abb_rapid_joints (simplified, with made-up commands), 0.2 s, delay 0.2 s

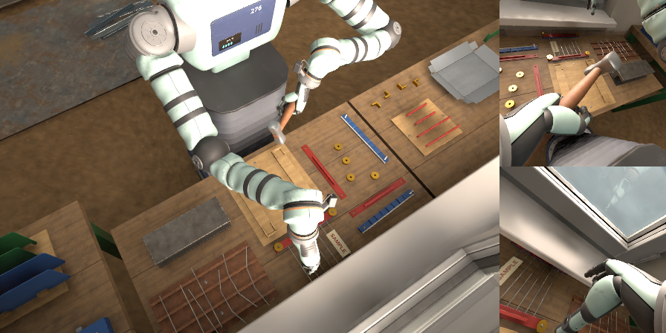R joints 63 10 -3 67 47 -123 73, 643 -157 190, -23 7 -97, 93 -27 -24, 60, tips 13 -10 103, 12 89 104, 5 37 62. L joints 42 47 -49 144 87 -91 139, 262 17 190, -52 -66 -54, -76 7 64, 0, tips 29 -56 85, 17 -34 54, 5 -34 53. Torso joints 228. Base. Camera 710 -349 1001, -36 22 -90, 52 85 0
T_ROB_R: MoveAbsJ [63.3,10.0,-2.8,67.5,46.6,-123.0,73.3], v10, fine, tool0;
T_ROB_R: g_MoveTo 60.3;
T_ROB_R: Set_thumb [12.5,-10.1,103.3];
T_ROB_R: Set_index [12.5,88.9,103.7];
T_ROB_R: Set_middle [5.3,36.7,62.1];
T_ROB_L: MoveAbsJ [42.4,47.3,-49.0,144.2,86.8,-90.5,139.4], v10, fine, tool0;
T_ROB_L: g_MoveTo 0.0;
T_ROB_L: Set_thumb [29.2,-55.8,84.6];
T_ROB_L: Set_index [16.6,-34.5,54.0];
T_ROB_L: Set_middle [4.5,-34.0,53.1];
Set_torso [228.0];
Set_base [0.0,0.0,0.0];

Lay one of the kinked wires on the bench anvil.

T_ROB_R: MoveAbsJ [60.2,2.6,11.7,63.6,13.1,-123.8,112.6], v300, fine, tool0;
T_ROB_R: g_MoveTo 59.9;
T_ROB_R: Set_thumb [12.5,-10.2,103.3];
T_ROB_R: Set_index [12.6,88.4,103.9];
T_ROB_R: Set_middle [5.2,36.7,62.0];
T_ROB_L: MoveAbsJ [42.5,47.3,-49.0,144.5,86.5,-90.7,139.6], v10, fine, tool0;
T_ROB_L: Set_thumb [28.2,-56.9,83.4];
T_ROB_L: Set_index [18.5,-39.5,45.0];
T_ROB_L: Set_middle [5.5,-36.0,49.6];
Set_base [0.0,-0.1,0.0];
